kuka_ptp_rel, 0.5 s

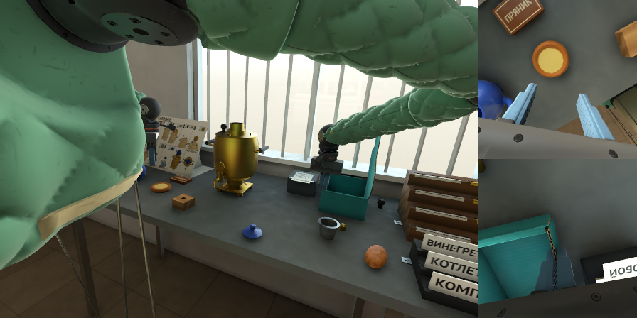R joints 78 56 -103 94 -99 67 42, 777 -394 72, 1 0 -100, 2 100 0, 3. L joints 94 58 -122 129 73 -67 24, 553 255 142, 0 -1 -100, -77 -64 1, 59. Torso joints 787. Base. Camera -143 -465 437, 87 41 -28, 44 -90 3

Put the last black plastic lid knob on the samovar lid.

R: PTP_REL {A1 -0.11, A2 -0.76, A3 0.15, A4 0.38, A5 -0.35, A6 0.24, A7 1.20}
R: GRIP(0.2)
